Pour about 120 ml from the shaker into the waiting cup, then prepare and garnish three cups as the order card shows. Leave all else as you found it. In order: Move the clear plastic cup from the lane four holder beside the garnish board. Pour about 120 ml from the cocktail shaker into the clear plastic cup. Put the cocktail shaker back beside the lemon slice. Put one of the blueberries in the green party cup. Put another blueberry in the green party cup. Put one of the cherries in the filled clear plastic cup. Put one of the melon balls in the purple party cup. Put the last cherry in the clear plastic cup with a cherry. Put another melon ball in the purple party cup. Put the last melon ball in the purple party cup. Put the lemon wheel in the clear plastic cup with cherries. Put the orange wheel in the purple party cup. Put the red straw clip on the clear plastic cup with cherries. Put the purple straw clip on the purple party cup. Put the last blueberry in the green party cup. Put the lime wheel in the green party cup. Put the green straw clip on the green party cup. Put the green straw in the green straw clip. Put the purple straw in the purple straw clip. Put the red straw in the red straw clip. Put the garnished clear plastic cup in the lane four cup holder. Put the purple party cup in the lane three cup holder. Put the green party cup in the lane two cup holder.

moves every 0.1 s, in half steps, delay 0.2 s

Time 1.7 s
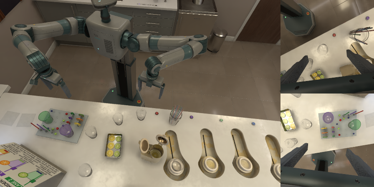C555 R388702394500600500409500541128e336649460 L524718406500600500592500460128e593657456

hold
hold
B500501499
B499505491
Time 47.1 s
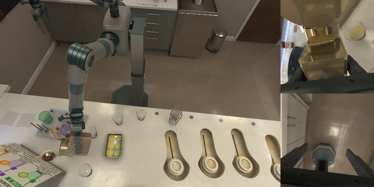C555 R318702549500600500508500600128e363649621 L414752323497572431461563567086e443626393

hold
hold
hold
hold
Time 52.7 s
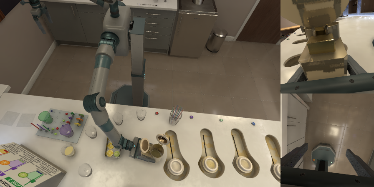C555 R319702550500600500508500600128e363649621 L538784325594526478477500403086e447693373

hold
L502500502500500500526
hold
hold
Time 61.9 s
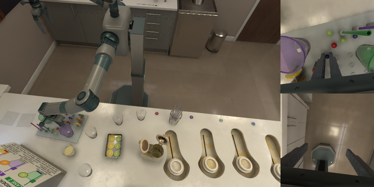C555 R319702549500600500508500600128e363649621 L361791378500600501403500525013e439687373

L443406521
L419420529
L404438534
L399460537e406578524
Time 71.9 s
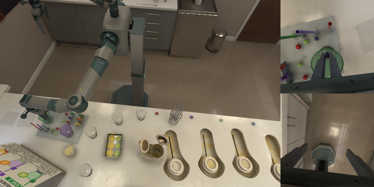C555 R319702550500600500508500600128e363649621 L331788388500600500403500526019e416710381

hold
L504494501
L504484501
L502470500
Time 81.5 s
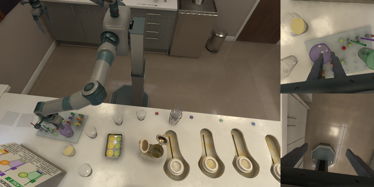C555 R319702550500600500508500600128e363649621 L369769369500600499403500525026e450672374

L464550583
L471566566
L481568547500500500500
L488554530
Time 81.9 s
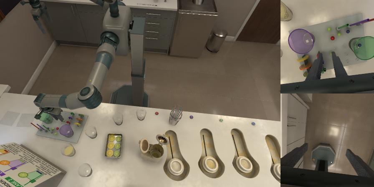C555 R318702550500600500508500600128e363649621 L362778384500600500403500525030e442682373

L495532517
L500512508
hold
hold
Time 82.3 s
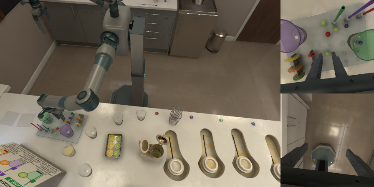C555 R319702549500600500508500600128e363649621 L360785388500600500403500525030e439687373

hold
L502506502
L502518502500500500497
L502534502
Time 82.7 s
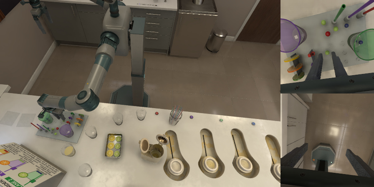C555 R319702550500600500508500600128e363649621 L360786388500600500403500525030e439687373

L502544502
L504542503
L504532501
L504516501
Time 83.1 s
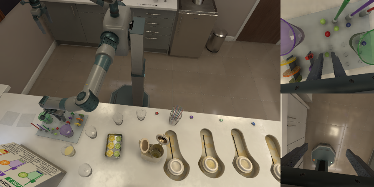C555 R319702550500600500508500600128e363649621 L360793388500600500403500525027e437690373

L502506502500500500497
L502500502500500500497
L502498502500500500497
hold
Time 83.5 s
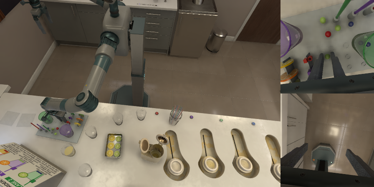C555 R319702550500600500508500600128e363649621 L360795388500600500403500525024e436691374

L502496502500500502497
hold
L502496500500500500497
hold
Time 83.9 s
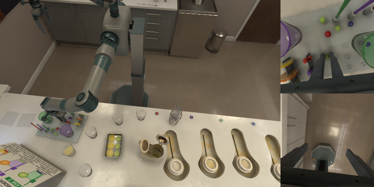C555 R319702550500600500508500600128e363649621 L360795388500600500403500525017e436691373

L502496502
L502484502
L504468503
L507438497
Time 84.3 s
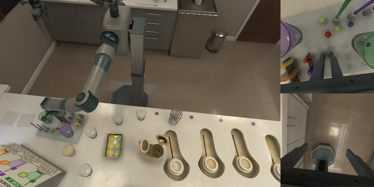C555 R319702549500600500508500600128e363649621 L360795388500600500403500525017e436691373

L512414490
L521398474
L535396456e547440499
L549414436e557440501
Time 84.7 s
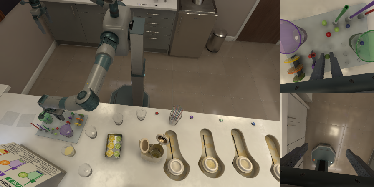C555 R319702550500600500508500600128e363649621 L361782386500600500403500525017e441684373

L560438422e554440504
L563466415500500500500e550450506
L563486415e535456507
L550498432e526474505
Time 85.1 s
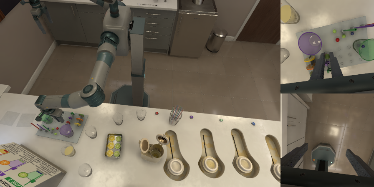C555 R319702550500600500508500600128e363649621 L371770373500600500403500525017e451672374

L536500452
L519498475
hold
L504498501
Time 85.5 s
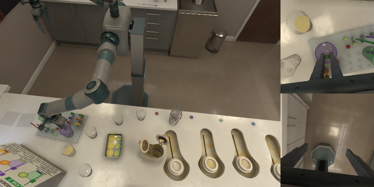C555 R319702549500600500508500600128e363649621 L378770362500600500403500525017e455667374

L504498503
hold
hold
L502506502
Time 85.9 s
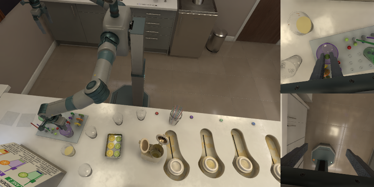C555 R319702550500600500508500600128e363649621 L378770362500600500403500525017e455667375

L502516502
L502534502
L502548502
L502556502
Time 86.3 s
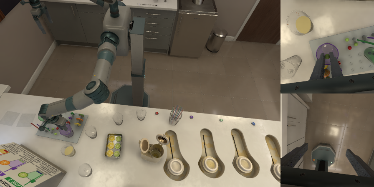C555 R319702550500600500508500600128e363649621 L378773362500600500403500525017e454668374

L502556502
L502546502
L504532503
L504516501
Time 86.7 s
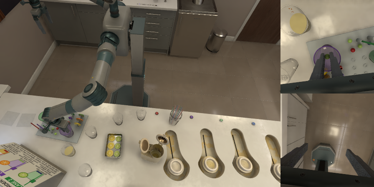C555 R319702549500600500508500600128e363649621 L377783362500600500403500525017e451673374

hold
L502498502
hold
hold
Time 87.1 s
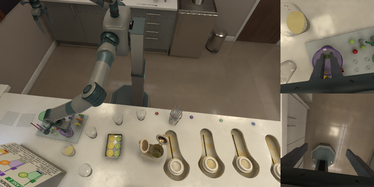C555 R319702550500600500508500600128e363649621 L378785362500600500403500525017e450673373

L502496502500500500505
hold
hold
hold
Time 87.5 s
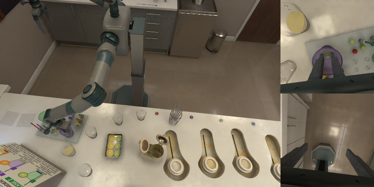C555 R319702550500600500508500600128e363649621 L378785362500600500403500525022e450673373

L502492502
L502480502
L502458500
L504432501
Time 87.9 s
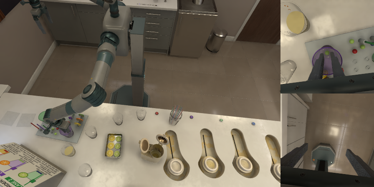C555 R319702549500600500508500600128e363649621 L378784362500600500403500525022e451673373

L493416507500504500500
L472414517500510500500
L443434530500518500503
L417464539500524500500
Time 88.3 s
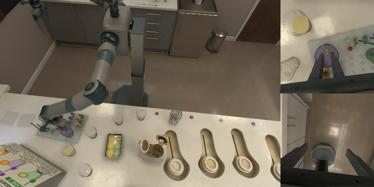C555 R319702550500600500508500600128e363649621 L376771363500600500404500528022e453669374

L410506542500528500500
L424544536500530500500
L444570528500528500504
L459582523500526500500
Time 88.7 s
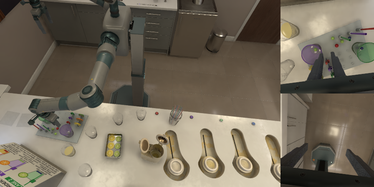C555 R318702550500600500508500600128e363649621 L361770370500600500410500543025e444680373

L472576517500522502500
L481556513500516502500
L490532508498510502500
hold
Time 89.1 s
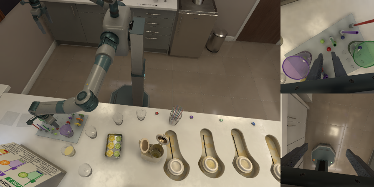C555 R319702549500600500508500600128e363649621 L354784373500600500417500555029e436690373

L499502504500502502503
L502498502
L502498500500500500500
hold
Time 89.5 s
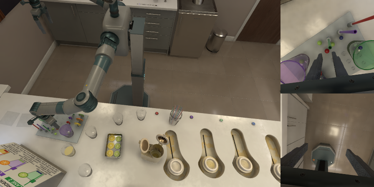C555 R319702550500600500508500600128e363649621 L354786373500600500418500557032e435691374

hold
hold
L504506503500500500497
L504516503
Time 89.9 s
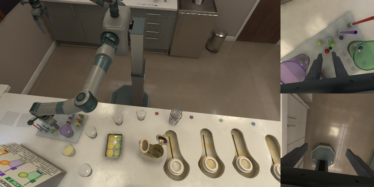C555 R319702550500600500508500600128e363649621 L353786373500600500418500557032e435692374

L504532503
L502542502500500500497
L502542502
L502534502
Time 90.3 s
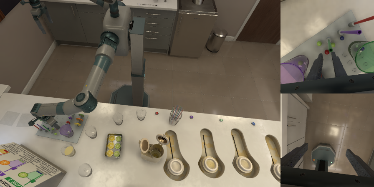C555 R319702550500600500508500600128e363649621 L354791373500600500418500557026e434694374

hold
L504504503
hold
L504498503498500502497
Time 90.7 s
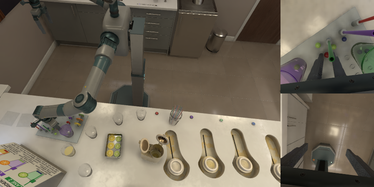C555 R319702549500600500508500600128e363649621 L354796373500600500418500557026e433696374

hold
hold
L502496500500500500497
hold
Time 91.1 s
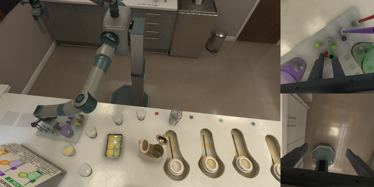C555 R319702550500600500508500600128e363649621 L354796373500600499418500557023e433696374

L502496502500500500497
hold
L502498502500500500497
hold
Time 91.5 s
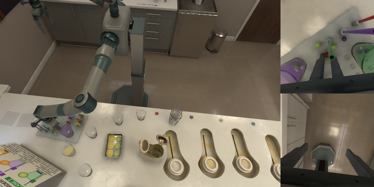C555 R319702550500600500508500600128e363649621 L354796373500600500418500557018e433696374

hold
L502494502
L502486502
L504472501
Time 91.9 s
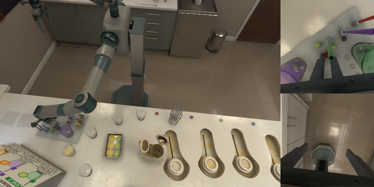C555 R319702550500600500508500600128e363649621 L353796373500600500418500557017e433696374

L504446499
L507424495
L515404487
L528398473
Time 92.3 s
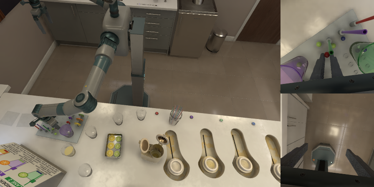C555 R319702549500600500508500600128e363649621 L354788373500600500418500557017e435692374

L541410455
L552430441
L561456428
L567476419e538460501
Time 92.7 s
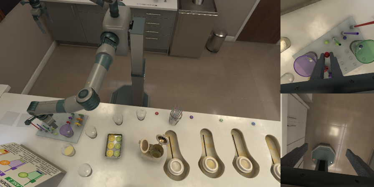C555 R319702550500600500508500600128e363649621 L360772365500600499418500557017e442681373

L571490416e536466503
L574496414e530476502
L577500409
L579500407
